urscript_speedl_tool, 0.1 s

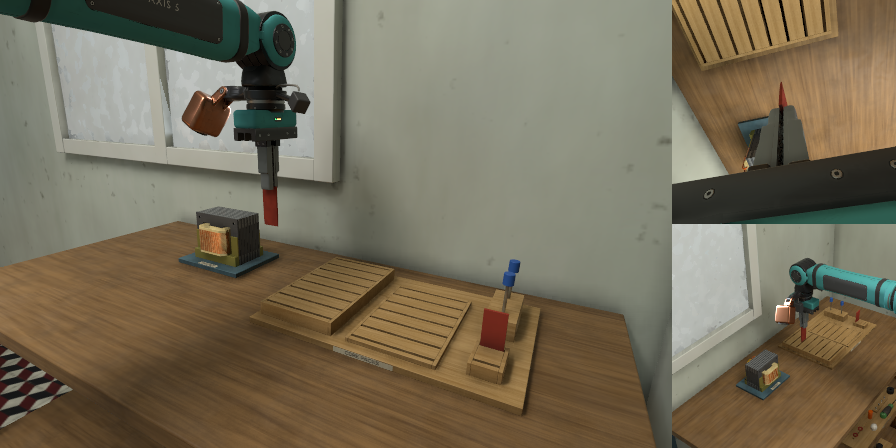R -114 117 691, 1 100 1, -51 1 -86, 2. Camera 324, 0 27 96, 100 -1 0

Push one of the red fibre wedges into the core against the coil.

speedl(in_tool([-0.226, -0.040, -0.023, 0.00, 0.00, 0.00]), a=5)
rq_move(255)
